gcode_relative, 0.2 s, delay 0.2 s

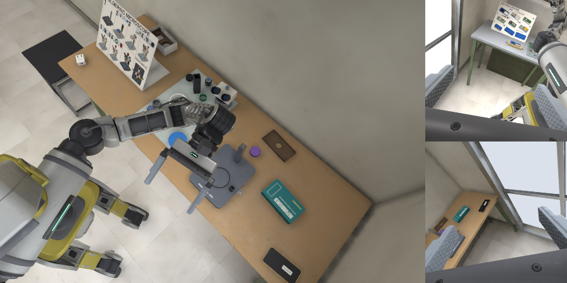R 237 -363 596, 83 36 -43, 27 -93 -24, 110. L 366 141 561, -20 -91 -35, -98 20 6, 110. Base. Camera 474 20 1170, -10 42 -90, 93 37 7

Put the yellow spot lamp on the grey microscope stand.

T1 G91 G1 X0.8 Y0.2 Z0.1
M100 (base) 9.1 0.0 2.5
